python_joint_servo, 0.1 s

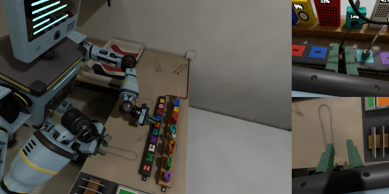R joints 114 56 -72 128 79 -95 -117, 464 -230 171, 31 3 -95, 11 -99 0, 26. L joints 107 15 -104 92 11 -79 -89, 656 49 52, 90 9 -43, 0 -98 -20, 9. Torso joints 380. Base. Camera 639 -422 767, -10 67 -73, 97 24 9
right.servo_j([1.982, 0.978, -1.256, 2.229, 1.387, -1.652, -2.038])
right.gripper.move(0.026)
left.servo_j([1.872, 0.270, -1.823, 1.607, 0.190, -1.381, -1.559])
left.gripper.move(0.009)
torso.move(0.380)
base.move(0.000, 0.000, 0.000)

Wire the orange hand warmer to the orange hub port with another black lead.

right.servo_j([1.981, 0.978, -1.257, 2.225, 1.386, -1.651, -2.041])
left.servo_j([1.867, 0.264, -1.825, 1.586, 0.190, -1.365, -1.560])
left.gripper.move(0.000)
